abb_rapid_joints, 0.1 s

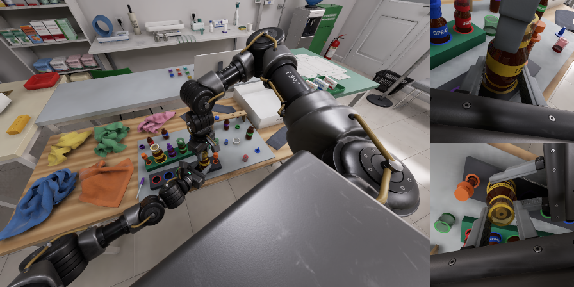R joints 100 32 -112 123 -70 -3 162, 433 -211 113, 0 1 -100, -29 96 1, 33. L joints 46 8 -98 96 10 -27 -132, 427 -209 52, 37 -88 -31, -92 -38 -1, 46. Torso joints 696. Base. Head -36 51. Camera 112 -45 636, 51 -37 -78, -59 -81 0
T_ROB_R: MoveAbsJ [99.7,31.7,-112.5,123.0,-70.1,-2.6,162.4], vmax, fine, tool0;
T_ROB_R: g_MoveTo 32.8;
T_ROB_L: MoveAbsJ [46.2,7.7,-97.7,95.8,10.0,-26.5,-131.9], vmax, fine, tool0;
T_ROB_L: g_MoveTo 46.1;
Set_torso [695.5];
Set_base [0.0,0.0,0.0];
Set_head [-35.9,51.0];

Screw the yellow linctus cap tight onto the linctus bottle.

T_ROB_R: MoveAbsJ [99.6,31.5,-112.6,123.0,-70.5,-2.6,162.5], vmax, fine, tool0;
T_ROB_R: g_MoveTo 22.8;
T_ROB_L: MoveAbsJ [46.1,8.0,-97.5,96.1,9.9,-26.9,-131.4], vmax, fine, tool0;
T_ROB_L: g_MoveTo 34.6;
